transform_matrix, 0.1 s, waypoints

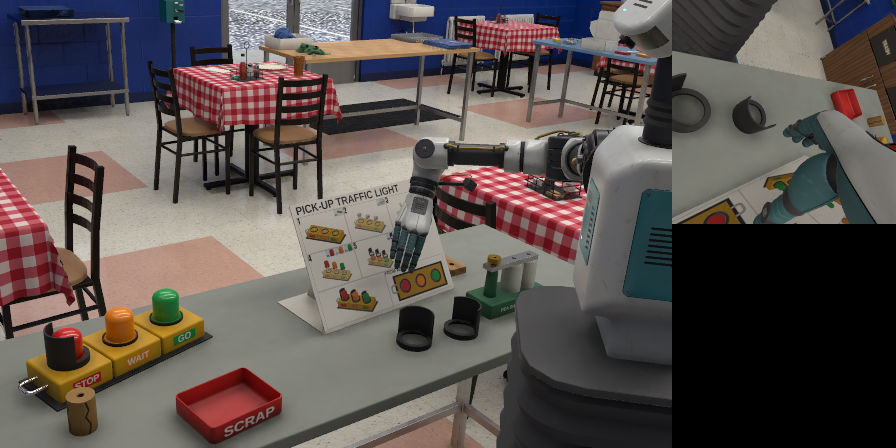R 346 -536 163, 17 -13 -98, 0 99 -13, 96, tips 15 -9 124, 21 102 125, 4 103 126, -12 104 122, -28 102 103. Base. Camera 269 1049 854, 15 -92 -37, -98 -18 4
matrix: -0.985 0.004 0.174 0.346 -0.018 0.992 -0.127 -0.536 -0.173 -0.128 -0.977 0.163; gripper: 0.096; thumb: 0.015 -0.009 0.124; index: 0.021 0.102 0.125; middle: 0.004 0.103 0.126; ring: -0.012 0.104 0.122; little: -0.028 0.102 0.103
base: 0.000 0.000 0.000

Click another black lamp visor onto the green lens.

matrix: -0.883 -0.466 0.047 0.240 -0.468 0.883 -0.036 -0.513 -0.024 -0.054 -0.998 0.116; thumb: 0.015 -0.010 0.124; index: 0.021 0.104 0.126; little: -0.028 0.103 0.104
